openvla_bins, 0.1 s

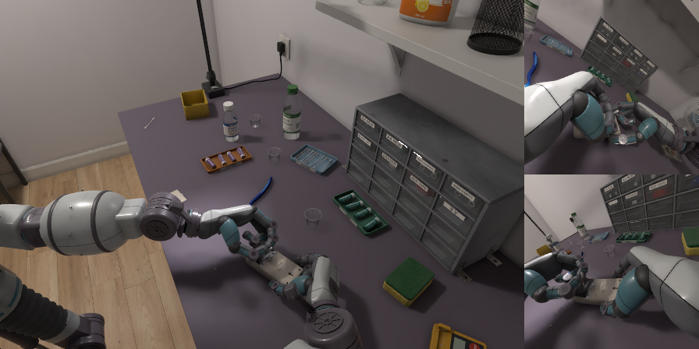R 58 222 793, -56 14 82, 67 -50 55, 37, tips 22 19 153, 22 96 155, 9 56 78. L 17 170 778, 71 67 -23, -66 50 -56, 0, tips 25 -49 133, 28 -64 135, 9 -54 82. Camera 703, -3 -76 -65

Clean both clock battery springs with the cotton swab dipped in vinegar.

128 128 128 128 128 128 47 128 128 128 128 128 128 128 128 128 126 130 128 128 128 128 0 128 128 128 128 128 128 128 128 129
